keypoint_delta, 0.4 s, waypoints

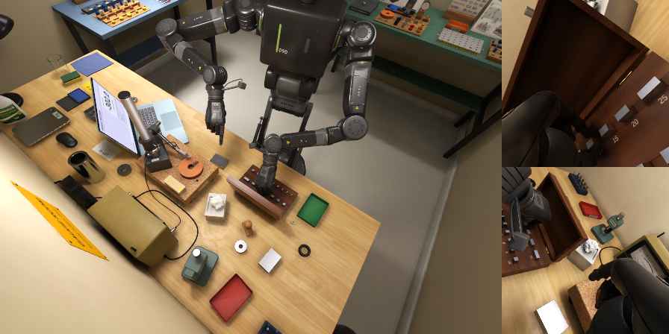R -91 752 652, 0 100 0, 3 0 -100, 72, tips 15 -12 123, 15 106 123, 7 44 74, -10 40 66, -22 39 60. L 106 905 453, 29 93 -22, 57 2 82, 7, tips 15 -31 125, 15 -62 126, 6 -44 74, -10 -40 66, -21 -39 59. Base. Camera 1712, 4 84 54, 100 -4 0

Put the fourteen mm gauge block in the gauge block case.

R500500500500500496500500505t500500500i500500500m500500500r500500499l500500500 L508474501496501497501502505t500500500i500500500m500500500r500500500l500500500 B500500500
